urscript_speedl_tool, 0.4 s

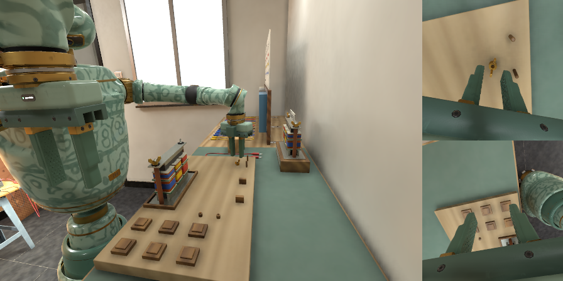R -193 112 247, 0 100 0, -97 0 23, 49. L 80 276 721, 0 100 -1, 80 -1 -60, 26. Base. Camera 348, -2 29 96, 100 7 0

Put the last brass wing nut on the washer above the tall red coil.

speedl(in_tool([0.000, 0.000, 0.000, 0.00, 0.00, 0.00]), a=5) # right
rq_move(141) # right
speedl(in_tool([0.000, 0.002, 0.024, 0.00, 0.00, 0.00]), a=5) # left
rq_move(194) # left
set_base([0.000, 0.000, 0.000])
